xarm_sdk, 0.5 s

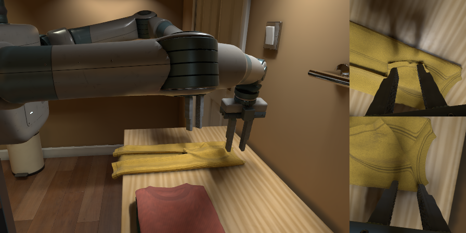R 728 -59 848, 0 15 -99, 100 0 0, 36. L 618 64 875, 2 -9 -100, 87 49 -3, 36. Base. Camera 394 -762 1215, 17 93 -34, 99 -17 3
right.set_servo_cartesian([727.8, -58.9, 847.5, 179.9, -8.8, 90.1])
right.set_gripper_position(241)
left.set_servo_cartesian([617.7, 64.3, 875.2, -178.2, 5.2, 119.8])
left.set_gripper_position(236)
base.move(0.0, 0.0, 0.0)

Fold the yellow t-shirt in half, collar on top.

right.set_servo_cartesian([729.1, -58.5, 842.2, 180.2, -8.4, 90.0])
left.set_servo_cartesian([681.1, 75.7, 863.9, -179.0, 6.9, 101.2])
base.move(-0.2, 0.0, 0.0)
